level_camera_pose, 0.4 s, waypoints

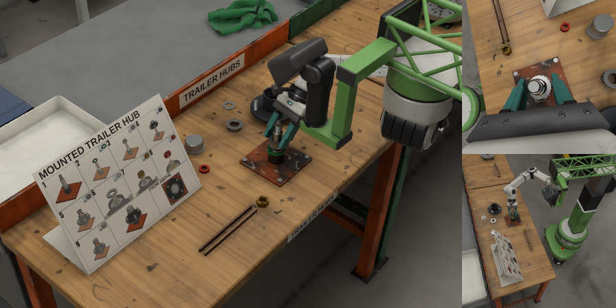R 129 1191 1361, -44 82 -37, -64 0 77, 49. Base. Camera 1280, 0 68 74, 100 0 0
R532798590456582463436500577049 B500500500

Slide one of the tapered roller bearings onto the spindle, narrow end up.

R532802590456582463436500577041
